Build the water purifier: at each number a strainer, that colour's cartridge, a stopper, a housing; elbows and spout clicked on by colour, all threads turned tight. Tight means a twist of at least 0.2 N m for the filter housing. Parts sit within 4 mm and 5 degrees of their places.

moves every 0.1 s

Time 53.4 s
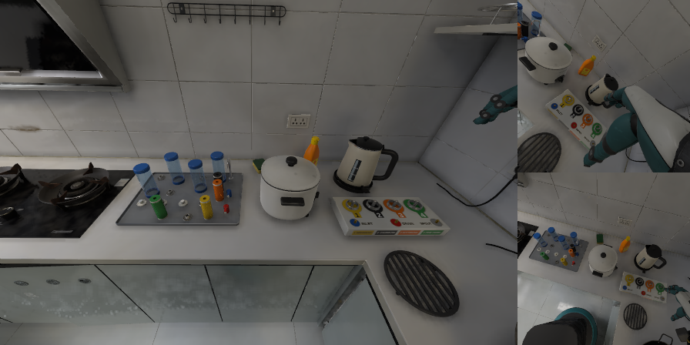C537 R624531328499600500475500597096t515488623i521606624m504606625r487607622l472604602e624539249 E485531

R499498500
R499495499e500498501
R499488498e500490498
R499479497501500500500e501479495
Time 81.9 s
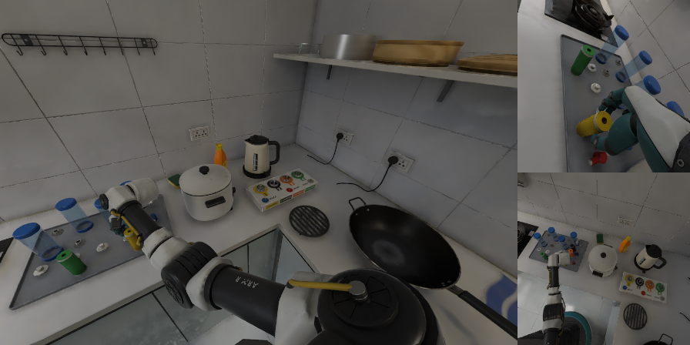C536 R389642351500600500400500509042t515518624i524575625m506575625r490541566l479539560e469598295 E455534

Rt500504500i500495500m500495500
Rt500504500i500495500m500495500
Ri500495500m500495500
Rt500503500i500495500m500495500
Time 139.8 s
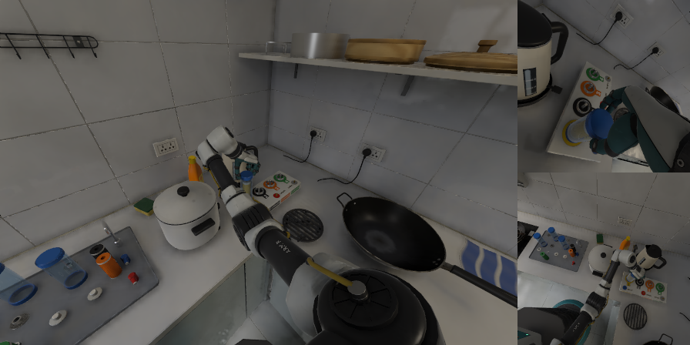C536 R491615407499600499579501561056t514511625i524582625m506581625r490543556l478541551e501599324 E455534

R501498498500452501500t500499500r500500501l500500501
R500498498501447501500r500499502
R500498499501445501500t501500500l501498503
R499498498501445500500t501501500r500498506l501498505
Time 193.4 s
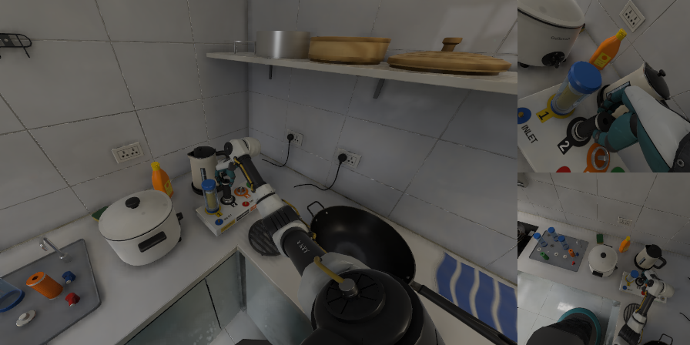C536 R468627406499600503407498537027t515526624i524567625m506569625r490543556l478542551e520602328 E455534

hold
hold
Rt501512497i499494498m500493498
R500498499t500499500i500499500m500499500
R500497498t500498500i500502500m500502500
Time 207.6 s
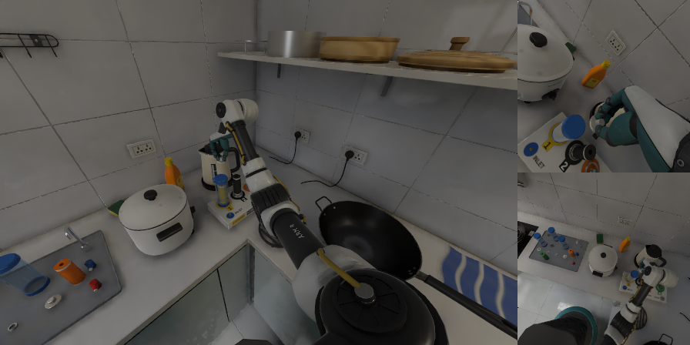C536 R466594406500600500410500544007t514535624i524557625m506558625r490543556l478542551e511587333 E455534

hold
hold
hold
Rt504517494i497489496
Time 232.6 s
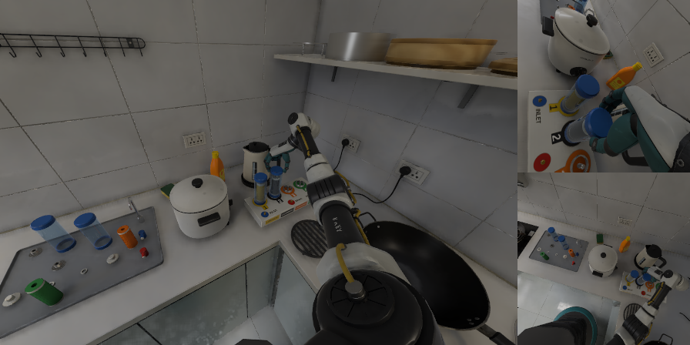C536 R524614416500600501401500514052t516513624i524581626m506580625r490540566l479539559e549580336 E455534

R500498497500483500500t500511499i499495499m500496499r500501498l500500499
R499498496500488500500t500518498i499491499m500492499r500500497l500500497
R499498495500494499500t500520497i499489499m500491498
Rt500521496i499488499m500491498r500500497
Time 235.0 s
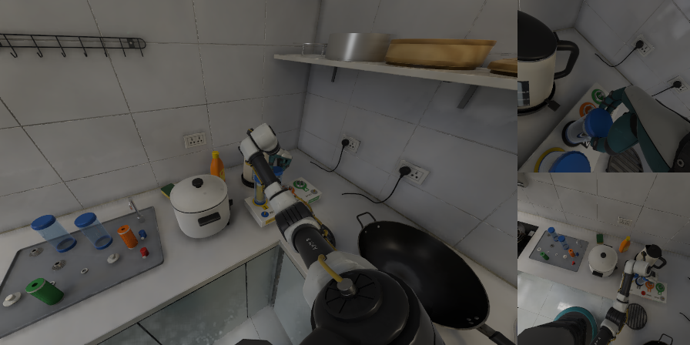C536 R525615416499600501582500557050t514514625i524579626m506578625r490543556l478542551e529600330 E455534

R499498499500546499500
R499498499500538499500
R499498498500527499500
hold
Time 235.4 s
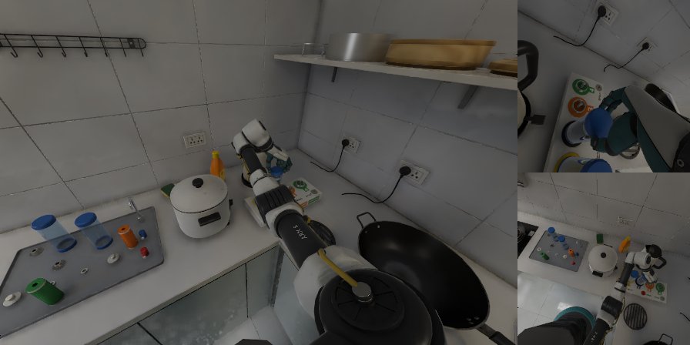C536 R525615416500600501599500515050t514514625i524579626m506578625r490543556l478542551e515588334 E455534

R500498499500505500500
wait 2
Rt504518497i499492499m500493498
Rt502507500i499497500m500497500
R500498499499498500500t500499500i500501500m500501500
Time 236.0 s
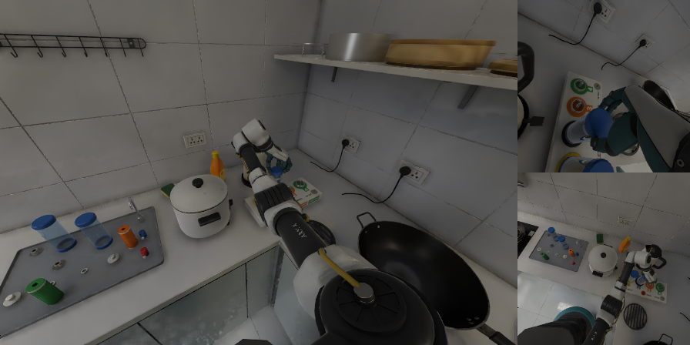C536 R525615416500600501599500513050t514513625i524579626m506578625r490543556l478542551e514587335 E455534

R500498499499495500500t500497500i500503500m500503500
R499498499500486500500t500497500i500504500m500504500
R499498498500474500500
R500498497500461500500
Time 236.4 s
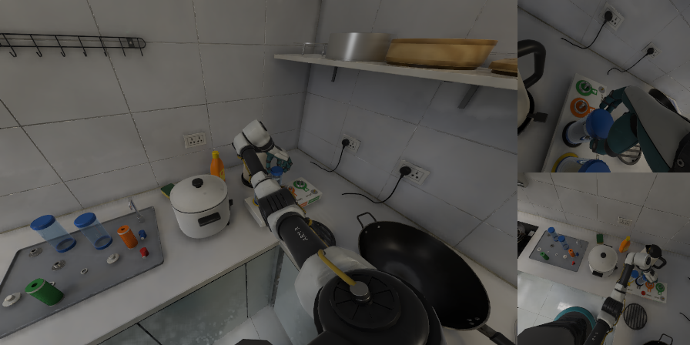C536 R524615416500600501595500530057t514510625i524583626m506582625r490543556l478542551e518592333 E455534

R501497497500452499500t501500500r500499502l500499501
R500497498500447499500i500499500r500498506l501497503
R499497498500445500500t501501500r500498504l501498506
R499497498500445500500r500499507l501499504
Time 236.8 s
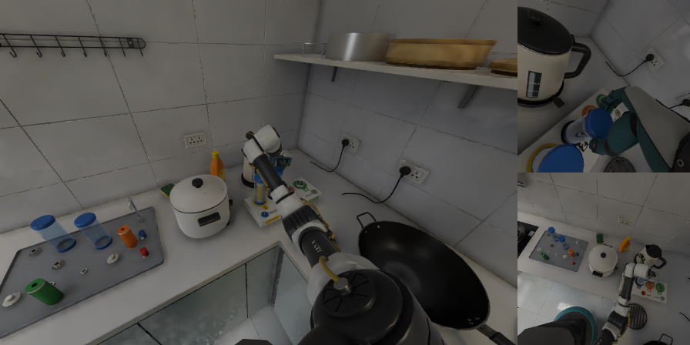C536 R525615416501600500556500583057t515510625i524583626m506582625r490541560l478540554e538602328 E455534

R499497498500445500500r500499505l500500502
R499497499500445500500r500499505l500500502
R499497499500445501500r500500502
R499497498499449501500r500500501
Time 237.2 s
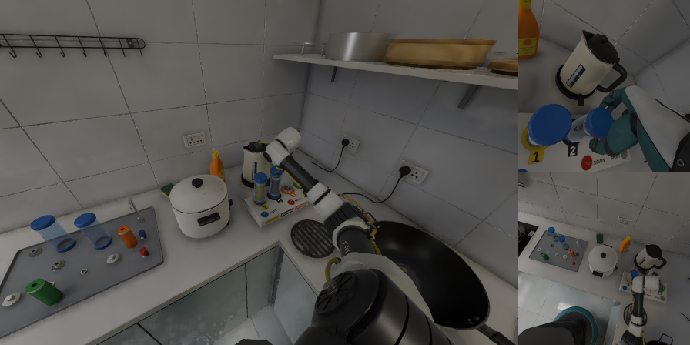C536 R524615416502600500487500599057t515511625i524582626m506582625r490540565l478540557e565593325 E455534

R499496499499452501500m501500500l500500502
R499496500500455501500
R500497500500456502500
R501497500500457501500
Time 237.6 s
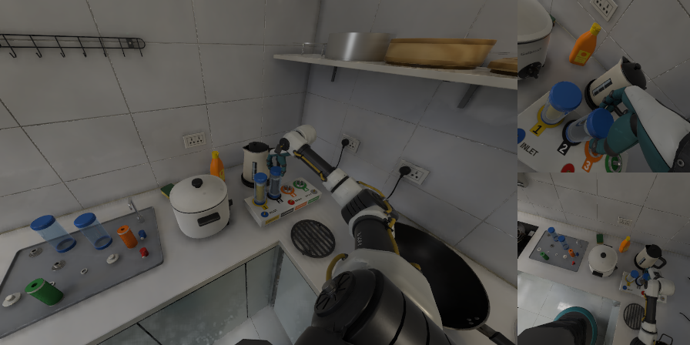C536 R524615415501600500432501574057t515511625i524582626m507583625r490540566l478540559e571584326 E455534

R501498500500457501500l501499501
R500498499500460500500
R499498498500473500500
hold
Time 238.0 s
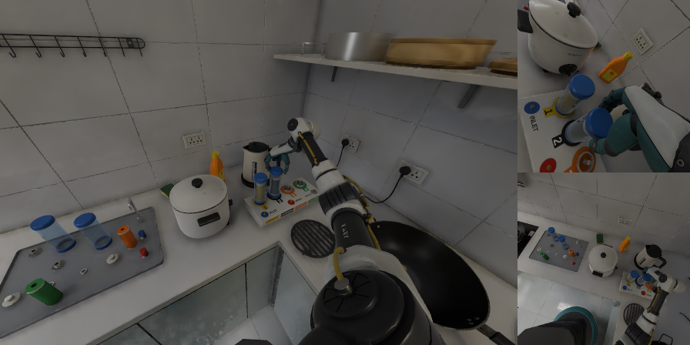C536 R524615416500600500406500533057t515511625i524582626m507583625r490540566l479539560e556584333 E455534

R500498497
hold
Rm500499500
R501498498500496500500t500504500i500496500m500495500
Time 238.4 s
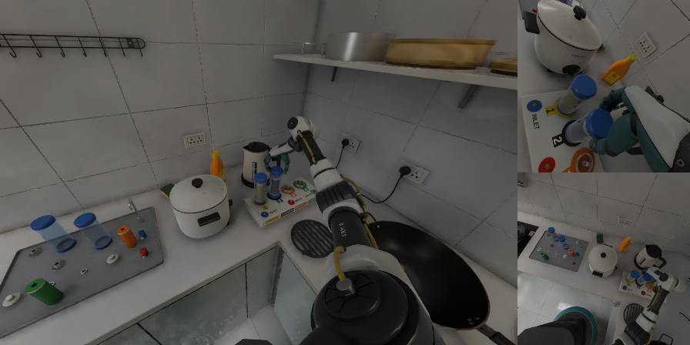C536 R524614416500600500405500531057t515511625i524582626m507582625r490540566l479539560e555583333 E455534

R500498499500489500500
R500498499501483500500t500504500i500495500m499500500
R500498498501481500500t500500499i500500499m500499500
R501498497500482500500t500509499i499497499m500496499r500500499l500500499
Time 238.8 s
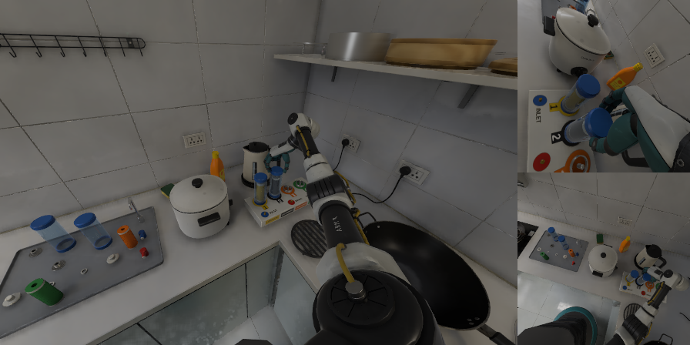C536 R524615416500600501401500513053t516513625i524581626m506581626r490540566l479539560e547579337 E455534

R500498496500487500500t500516498i499492499m500492498r500500497l501500497
R499498495500492499500t500520497i499488499m500489498
Rr500500497
R501498496500501500500t500521497i499488499m500489498r500500497l501500497
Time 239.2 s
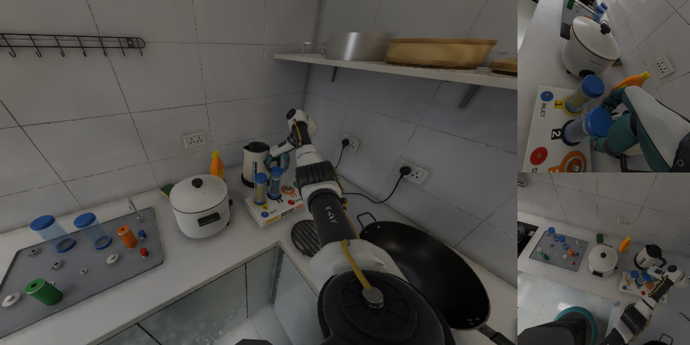C536 R524615416500600500400500500050t515514624i524580625m506579625r490540563l479539557e539571340 E455534

R501498496500507500500i499489499m500490498
R501498496500513500500r500500497
R501498496501517500500r500501497l500500498
R501498496500521500500
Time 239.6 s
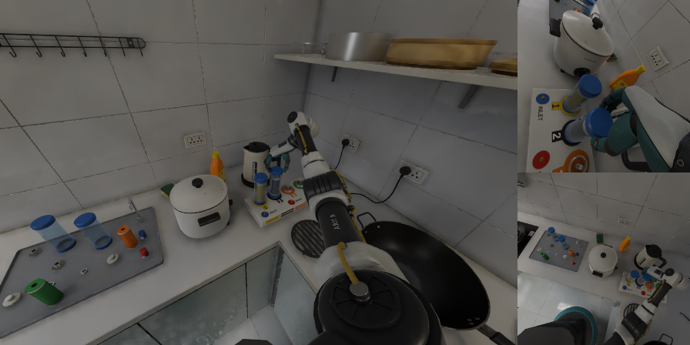C536 R524615416500600501401500514050t513515624i524580625m506579625r490540560l479539554e548579337 E455534

R500498497500528500500t504520496r500501497l500501498
R500498497500534500500
R500498497500538500500
R499498496500540501500m500489497r500501499l500501499
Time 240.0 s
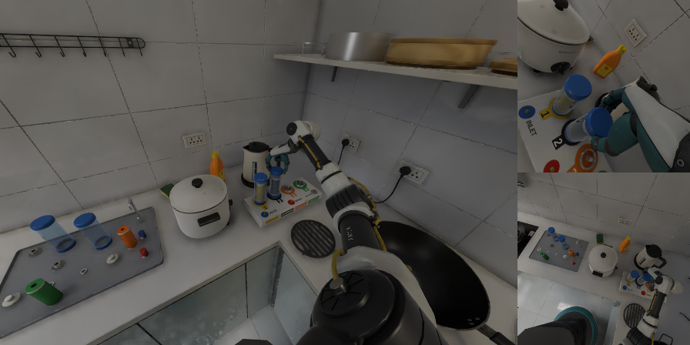C536 R524615416501600500415500552050t514515624i524580625m506579625r490541557l479540552e564584329 E455534

R499498497500542501500
R498498497501545501500
R498498497501546500500t504520497r499501499l500501499
R499498497500549500500
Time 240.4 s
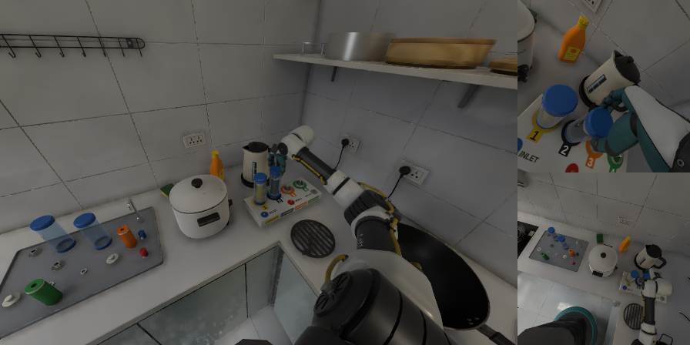C536 R524615416500600501456500590050t513515624i524580625m506579625r490542557l479541551e572585324 E455534

R499498498500553500500
R499498498500556501500
R499498498501558500500
R499498499500558500500
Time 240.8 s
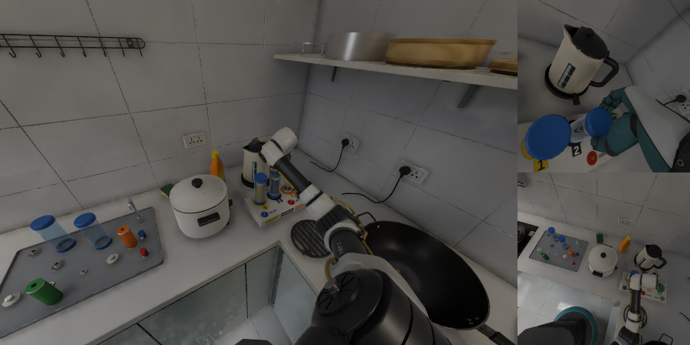C536 R524615416499600500524500597050t515515624i524580626m506579625r490542556l478542551e553600326 E455534

R499498499500558500500
R499498499500557500500
R499498498500554499500t504522496r500501500
R499498499500550499500
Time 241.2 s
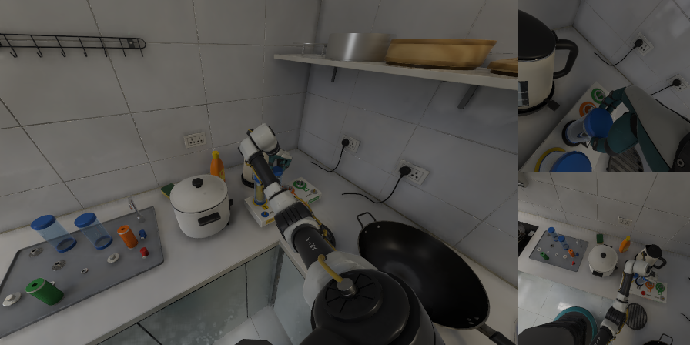C536 R525615416499600500583501556050t514514624i524579626m506578625r490542556l478542551e526599330 E455534

R500497499500541499500
R500497499500532499500
R500497498500519499500
hold
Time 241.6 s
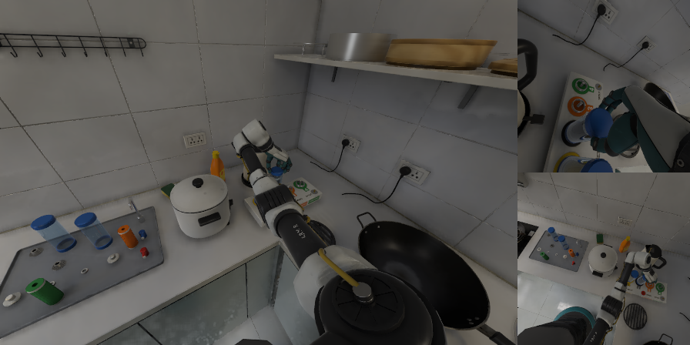C536 R525615415500600500599500515050t514514624i524579626m506578625r490543556l478542551e514587334 E455534

hold
R500497499
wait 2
Rt502511499i499495499m500495499
Rt500499500i500499500m500499500
R500497499500499500500t500498500i500502500m500502500
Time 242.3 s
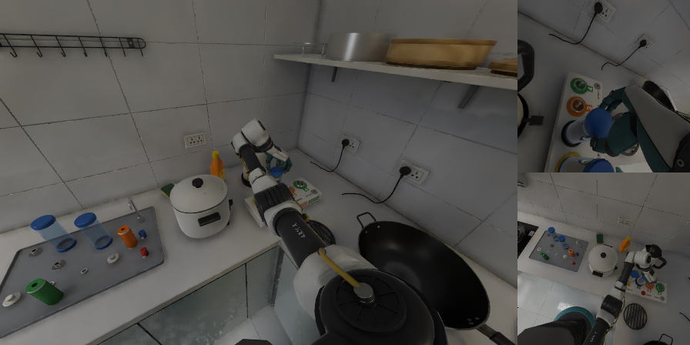C536 R525615415500600500599500514052t514512624i524580625m506579625r490543556l478542551e514587335 E455534

R500497499500495500500t500497500i500504500m500504500
R500498499500486500500
R500498498500475500500i500502500m500502500
R501498498500462500500r500499502l500499502
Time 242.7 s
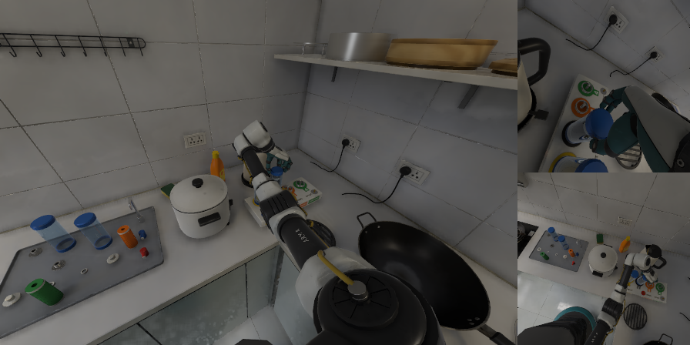C536 R525615416500600500593500536058t514510624i524583625m506582625r490543556l478542551e518592333 E455534

R501497497501452500500r500498504l501498503
R501498498501446500500t501500500r500499503l500498505
R500498498500445500500r500497504l500499503
R499497498500445500500r500498504l500500502
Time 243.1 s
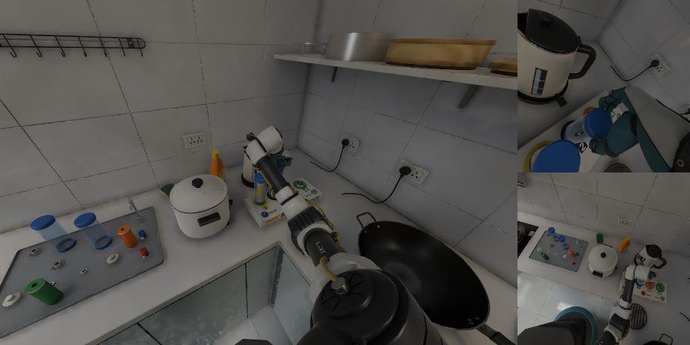C536 R525615416500600500549500587058t515510624i524583625m506582625r490540561l478539555e538603328 E455534

R498497498500445500500t500501500l501500502
R498498498500445500500
R499498498499445500500r500500502
R499497499499448501500l500500502
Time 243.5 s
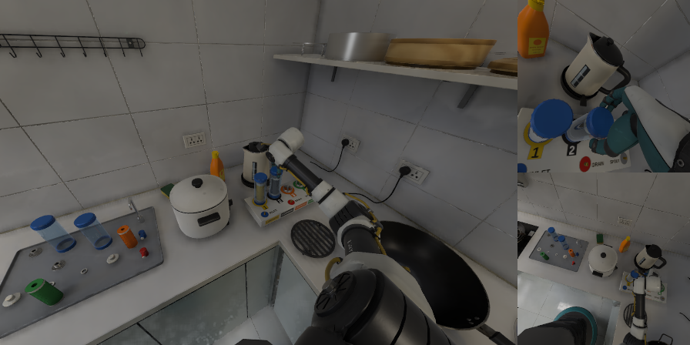C536 R524615415502600500479500598058t515511624i524583625m506583625r490539564l479539557e565594325 E455534

R499496499500452502500i500499500
R500497500500455502500r500501501l500500502
R501497500500456501500r500501501
R501497501500456501500r500501501
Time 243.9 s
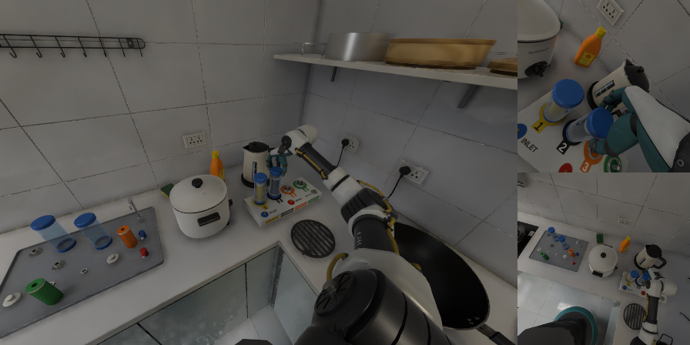C536 R524615415501600500427500569057t515511624i524583625m506583625r490540565l478539559e571584326 E455534

R501498500500457500500
R500498499500461500500
R499498498500474500500
hold
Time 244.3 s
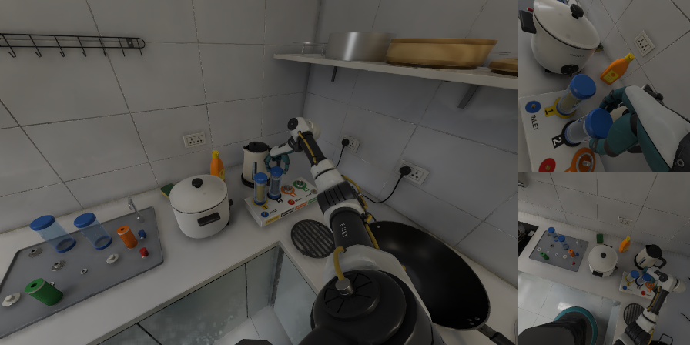C536 R524615416500600500405500532057t515511624i524583625m506583625r490540566l478539559e557584333 E455534

R500498497
hold
R501498497501500500500t500501500i500499500m500499500
R501498498501495500500t500505500i500495500m500495500
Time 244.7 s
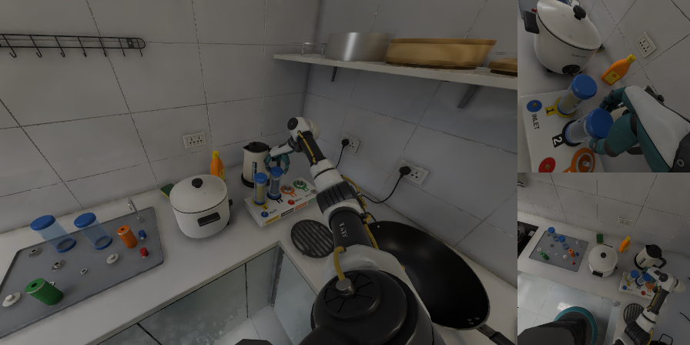C536 R524615416500600501405500531056t515511624i524582625m506582625r490540566l478539559e556584333 E455534

R501498499500489500500
R500498499500483500500t500505500i500499500m501500500
R500498498500481499500i499498500m500498500
R500498497500482499500t499511499i499494500m500495499r500500498l501500499
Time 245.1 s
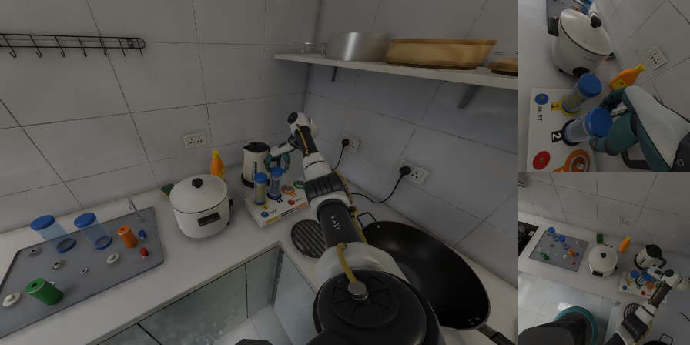C536 R525615416500600500400500510053t516514625i524582626m506581625r490540566l478539559e547579337 E455534

R500498496500487500500t500518497i499490499m500490498r500500497l501500497
R500498496500492500500t499520497i499488499m500490498
Rt500521496i499488498m500489498r500500497
R500498496500501499500r500500497l501500498
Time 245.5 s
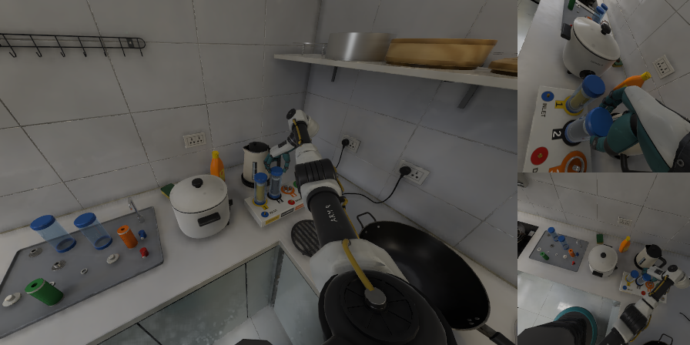C536 R524615416500600500400500500050t516515624i524580626m506580625r490540562l479539556e539570341 E455534

R501498497501508500500l501501498
R501498496501514500500r500500497l500500498
R501498496501517500500l500500498
R500498497500522500500r500501497l500500498
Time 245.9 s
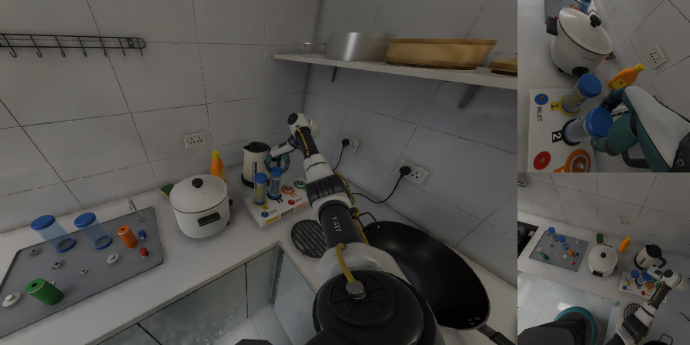C536 R525615416500600501401500514050t514515624i524580625m506580625r490540559l479540554e548580337 E455534

R500498497500529500500
R500498497500535500500
R500498497500538501500r499501499l500501499
R500498497500540501500
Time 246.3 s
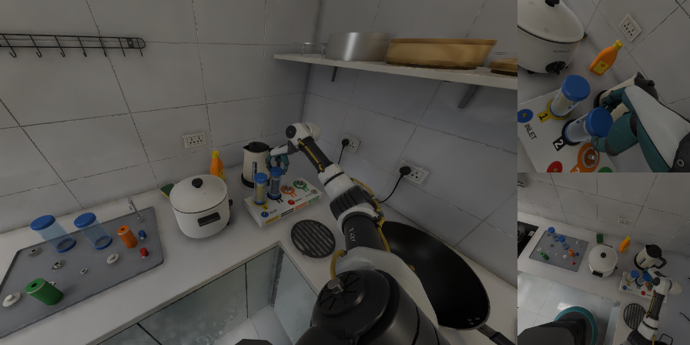C536 R525615416500600500419500558050t514515624i524580625m506580625r490541557l479541552e565585329 E455534

R499498497500542501500
R499498497500545500500r500501499l500501499
R499498497500547500500
R499498498501549500500
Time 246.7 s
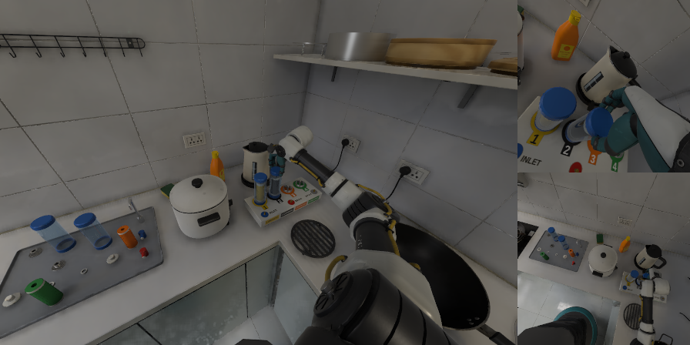C536 R524615415500600500464500593050t514515624i524580625m506580625r490542556l478542551e572586324 E455534

R500498498501553501500
R500498498501556501500t503520497r500501499
R500498499500558500500
R500498499500558500500
